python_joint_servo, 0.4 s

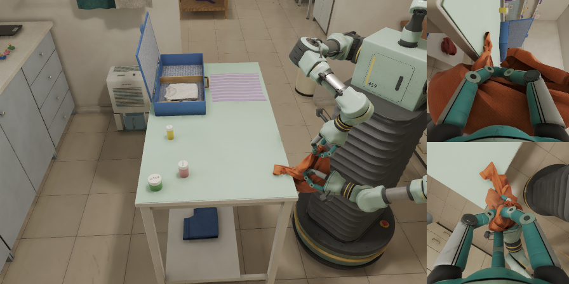R joints 107 0 -106 87 -118 115 83, 492 -6 1011, 10 -32 -94, -77 57 -28, 3, tips 0 -8 147, 11 6 147, -6 6 148. L joints 74 32 -123 90 -117 -43 57, 493 -29 886, 16 -98 -9, 51 0 86, 0, tips 0 10 143, 5 2 145, -5 1 145. Torso joints 376. Base. Camera 1367 438 1855, -49 -57 -66, -76 65 -1
right.servo_j([1.863, 0.003, -1.857, 1.511, -2.067, 2.001, 1.443])
right.gripper.move(0.003)
right.move_thumb(0.000, -0.008, 0.147)
right.move_index(0.011, 0.006, 0.147)
right.move_middle(-0.006, 0.006, 0.148)
left.servo_j([1.300, 0.554, -2.154, 1.565, -2.036, -0.756, 0.987])
left.gripper.move(0.000)
left.move_thumb(0.000, 0.010, 0.143)
left.move_index(0.005, 0.002, 0.145)
left.move_middle(-0.005, 0.001, 0.145)
torso.move(0.376)
base.move(0.000, 0.000, 0.000)

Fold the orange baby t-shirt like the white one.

right.servo_j([1.873, -0.013, -1.857, 1.495, -2.061, 2.012, 1.434])
right.gripper.move(0.044)
right.move_thumb(0.000, 0.023, 0.124)
right.move_index(-0.027, -0.016, 0.111)
right.move_middle(0.031, -0.017, 0.109)
left.servo_j([1.304, 0.588, -2.176, 1.569, -2.050, -0.776, 1.004])
left.gripper.move(0.036)
left.move_thumb(0.000, -0.012, 0.128)
left.move_index(-0.028, 0.016, 0.113)
left.move_middle(0.029, 0.017, 0.113)
